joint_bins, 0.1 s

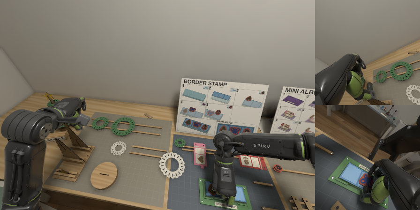R joints 77 52 -113 106 -77 82 63, 276 -267 17, -1 -13 -99, -98 18 -1, 19, tips 16 23 107, 17 70 108, 6 45 62, -10 43 56, -22 42 51. L joints 20 27 2 137 19 -97 21, 464 279 251, 34 3 -94, -94 -8 -34, 27, tips 16 -18 106, 16 -76 108, 6 -44 74, -10 -40 66, -22 -39 59. Torso joints 457. Base. Camera 106 0 633, 74 -1 -67, -1 -100 0

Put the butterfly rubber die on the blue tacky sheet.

128 128 128 128 128 128 128 51 128 126 128 128 130 128 128 128 128 128 128 128 128 128 128 128 128 128 128 128 128 128 72 128 128 128 128 128 128 128 128 128 128 128 128 128 128 128 128 128 128 128
